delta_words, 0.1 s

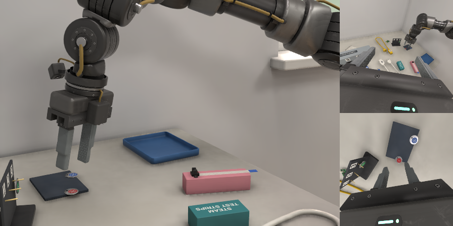R -165 291 774, -20 98 1, 50 9 86, 44. L 242 4 542, -92 34 17, 19 1 98, 110. Base. Camera 364, 0 26 97, 100 0 0

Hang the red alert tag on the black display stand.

R left 3 down 7 away 3 tipnear 2 cw 15 tipright 6 L right 0 B500500500
